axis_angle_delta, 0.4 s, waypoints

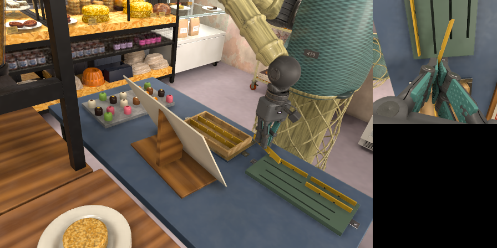R 703 57 82, 0 0 -100, 88 -47 -1, 3. Camera 1456 272 586, -69 -48 -54, -61 78 10

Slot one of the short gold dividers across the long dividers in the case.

position: -1.5 -9.1 0.1; rotation: -0.02 0.00 -1.00 25.4; gripper: 0.0
